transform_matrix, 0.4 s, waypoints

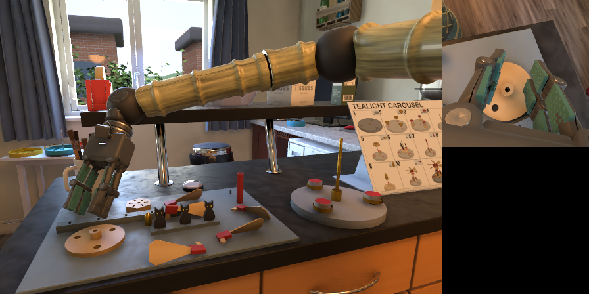R 851 -215 93, -14 62 -77, 97 25 2, 38. Base. Camera 390 101 311, 47 -86 -21, -88 -48 0
matrix: -0.202 0.969 -0.145 0.851 0.741 0.248 0.624 -0.215 0.640 0.019 -0.768 0.093; gripper: 0.038
base: 0.000 0.000 0.000

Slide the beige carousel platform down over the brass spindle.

matrix: -0.198 0.969 -0.150 0.852 0.741 0.248 0.624 -0.218 0.642 0.012 -0.767 0.047; gripper: 0.039
